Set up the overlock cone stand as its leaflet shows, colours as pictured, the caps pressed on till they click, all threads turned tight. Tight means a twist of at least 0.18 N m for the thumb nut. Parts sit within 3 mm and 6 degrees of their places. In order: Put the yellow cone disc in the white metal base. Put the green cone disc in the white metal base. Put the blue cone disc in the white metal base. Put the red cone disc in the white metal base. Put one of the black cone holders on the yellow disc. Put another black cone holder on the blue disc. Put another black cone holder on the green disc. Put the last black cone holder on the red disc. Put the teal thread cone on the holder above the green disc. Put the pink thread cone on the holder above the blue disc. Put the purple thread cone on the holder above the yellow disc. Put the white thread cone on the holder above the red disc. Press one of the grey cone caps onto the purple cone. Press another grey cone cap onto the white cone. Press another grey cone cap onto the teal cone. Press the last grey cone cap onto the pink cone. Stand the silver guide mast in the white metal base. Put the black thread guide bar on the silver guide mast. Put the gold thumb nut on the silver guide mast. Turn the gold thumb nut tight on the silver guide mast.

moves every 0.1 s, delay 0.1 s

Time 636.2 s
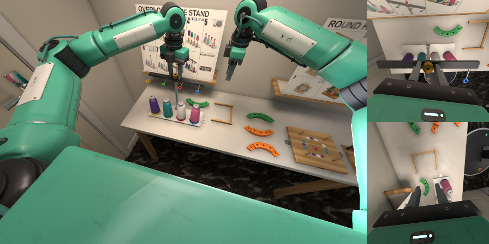C555 R551586372499600500474500403039e613549305 L491591379500600500596500471035e407555346

L500499499500445501500
L500499498500446501500e503496501
L501499499500446500500
L500499499501446500500
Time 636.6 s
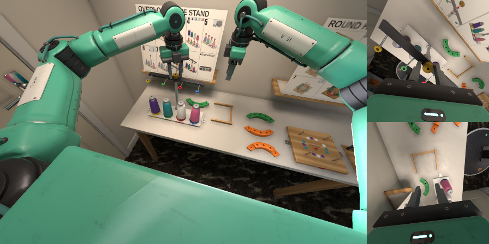C555 R551586372499600500474500403039e613549305 L491591379500600500588500548035e406555346

L500499498500446501500
L500499498500445501500e503498501
L501499499500446501500
L500498499500446500500
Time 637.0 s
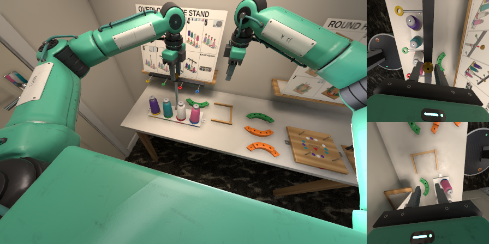C555 R551586372499600500474500403039e613549305 L491591379500600500528500596035e406554346

L500498499500446500500
L500499499500446500500e500498500
L501499499500446501500
L500499498500446501500
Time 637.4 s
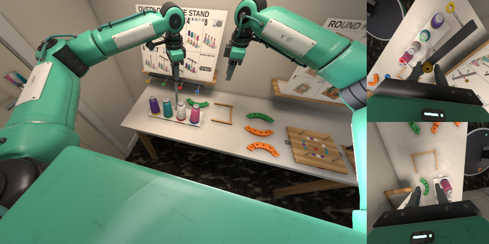C555 R551586372499600500474500403039e613550305 L491591379501600500452500588035e406554345

L500500498501446501500e501497500
L500499499501446500500
L501498499500446500500
L500498499500445500500
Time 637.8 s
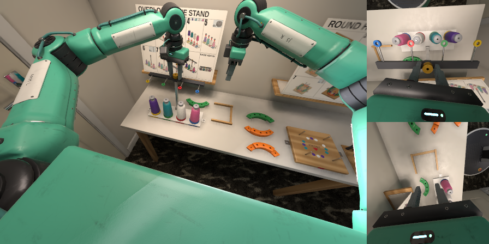C555 R551586372499600500474500403039e613549305 L491591379500600500404500528035e406553345

L500499499500446501500e503498501
L500499499500446500500
L501499499500446500500
L500499498500446501500e501496500
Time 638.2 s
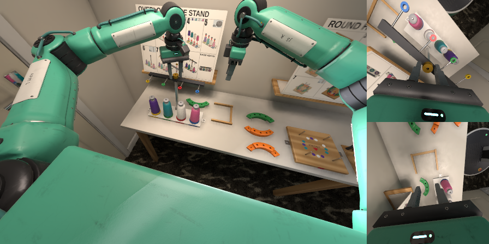C554 R551586373499600500474500403039e613549305 L491591379500600500412500452035e406552345

L500499498500446501500
L501499499501446500500
L501500499501449500500
L500499499500467500500
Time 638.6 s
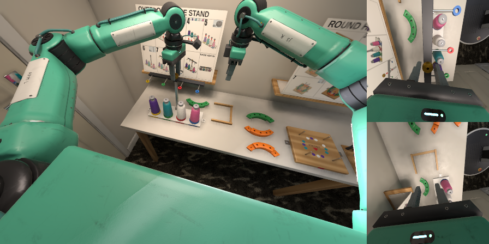C554 R551586373499600500474500403039e613549305 L491591379500600500471500404035e406551345

hold
hold
L500499498500500500465
hold
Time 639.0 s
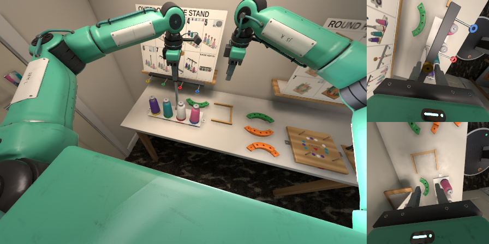C554 R551586372499600500474500403039e613549305 L491591379500600500491500400035e406551345

hold
L501499499
hold
hold
hold
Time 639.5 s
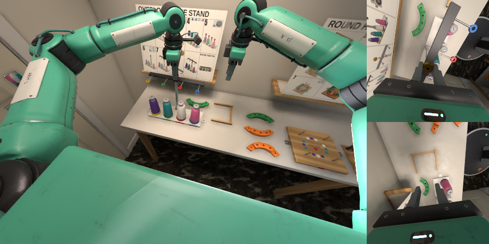C554 R551586372499600500474500403039e613549305 L491591379500600500491500400026e406551345

L500499499500522500500e503498501
L500499499500544500500
L500499499500554500500
L500499498500554500500
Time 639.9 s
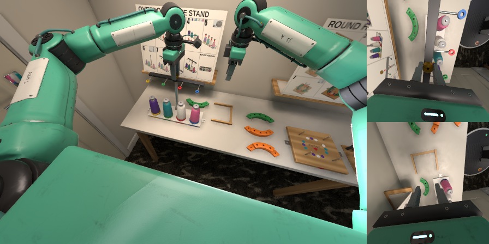C554 R551586373499600500474500403039e613549305 L491591379500600500444500417026e406551345

L500499498500554499500e502503501
L500499498500554499500
L501499499500554499500
L501499499500554500500e502503501
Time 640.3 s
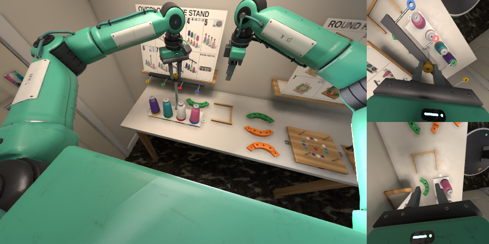C554 R551586372499600500474500403039e613549305 L491591379500600500402500480026e406553345

L501499499500554500500
L500499499500555499500
L500499499500555499500e502503501
L500499498500554499500
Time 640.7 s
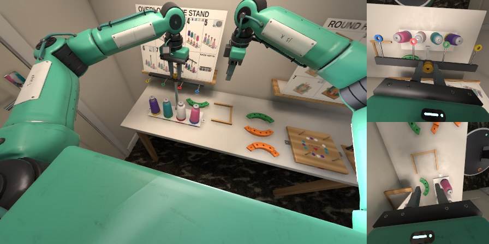C555 R551586372499600500474500403039e613549305 L491591379500600500417500556026e406554345

L501499498500554500500
L501499498499554500500e503500501
L501499499499554500500
L500499499499554500500
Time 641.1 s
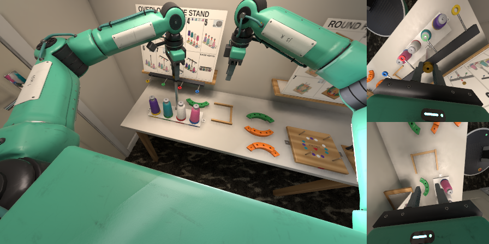C555 R551586372499600500474500403039e613549305 L491591379500600500480500598026e406553345

L500499498500554499500
L500499498500555499500e502503501
L500499499500555500500
L500499499500554500500
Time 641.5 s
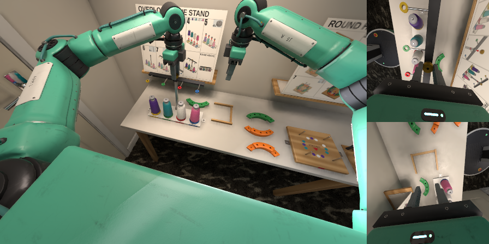C554 R551586372499600500474500403039e613549305 L491591379500600500556500583026e407555346

L500499499500554500500e503500501
L500499499500554500500
L500499499500554500500
L500499499500555499500
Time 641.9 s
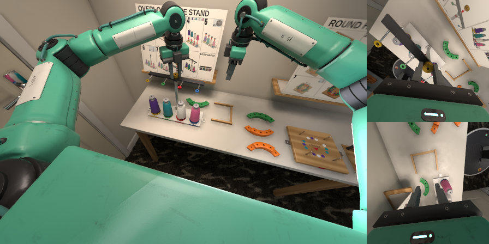C554 R551585372499600500474500403039e613549305 L491591379500600500598500520026e407555346

L500499498500554499500e502502501
L501499498500554499500
L501499499500554500500
L501499499500551500510e503499501
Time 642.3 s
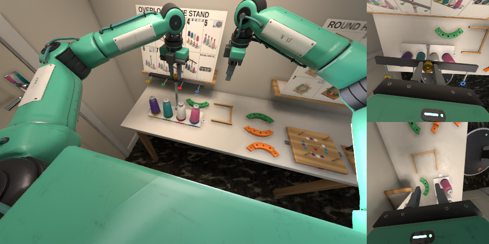C554 R551586373499600500474500403039e613550305 L491592379500600500583500444025e407557346

L500499499500532500509
L500499499500513500500
hold
L500499498500496500500
